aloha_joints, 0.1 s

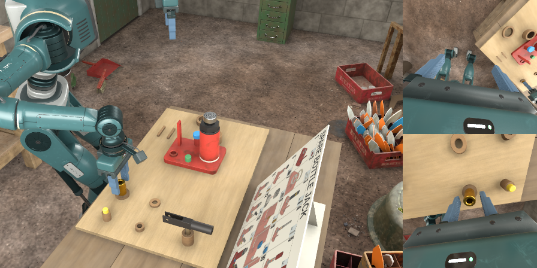R joints 91 118 -105 117 -97 78 -152, 213 -534 57, 0 0 -100, -47 -88 0, 45. L joints 120 4 -98 82 -60 89 -105, 413 -54 287, 0 0 -100, 0 -100 0, 110. Torso joints 401. Base. Camera 296 -1338 828, 14 78 -61, 99 -17 0
[2.090, 0.074, -1.707, 1.430, -1.045, 1.559, -1.824, 1.00, 1.592, 2.065, -1.824, 2.041, -1.685, 1.367, -2.661, 0.41, 0.401, 0.000, 0.000, 0.000]

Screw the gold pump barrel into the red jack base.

[2.090, 0.074, -1.707, 1.430, -1.045, 1.559, -1.824, 1.00, 1.592, 2.066, -1.824, 2.041, -1.685, 1.368, -2.661, 0.05, 0.401, 0.000, 0.000, 0.000]
